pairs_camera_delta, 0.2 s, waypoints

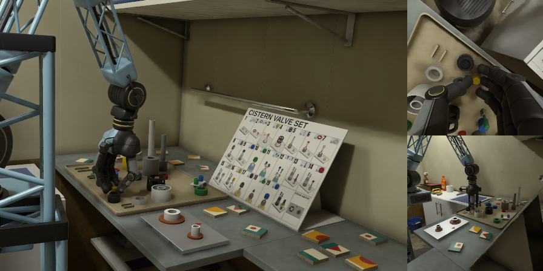R -261 148 1283, -16 96 23, -91 -24 35, 14, tips 0 -17 175, 30 12 176, 0 20 179, -30 12 176. Base. Camera 447, 6 -98 -19

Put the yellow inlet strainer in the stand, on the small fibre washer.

position x=+9 y=-31 z=-13 rotation rx=-0.4 ry=+0.2 rz=-0.2 grip=-14 thumb thumb_x=+0 thumb_y=+5 thumb_z=-2 index index_x=+0 index_y=+1 index_z=+0 middle middle_x=+0 middle_y=-10 middle_z=-3 ring ring_x=+0 ring_y=+0 ring_z=+0 | base forward=+0 left=+0 turn_left=+0.0
